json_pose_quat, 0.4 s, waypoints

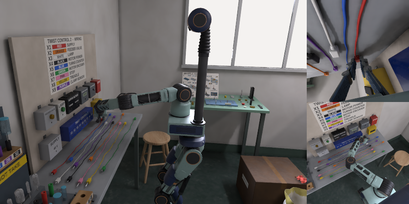R 674 -279 27, 24 -72 -65, 95 30 1, 15. Base. Camera 44 1430 744, 11 -95 -30, -99 -12 2
{"arm": {"position": [0.674, -0.279, 0.027], "rotation": [0.341, 0.536, 0.732, -0.245], "gripper": 0.015}, "base": [0.000, 0.000, 0.000]}

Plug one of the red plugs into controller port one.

{"arm": {"position": [0.649, -0.264, 0.091], "rotation": [0.356, 0.494, 0.761, -0.226], "gripper": 0.000}}
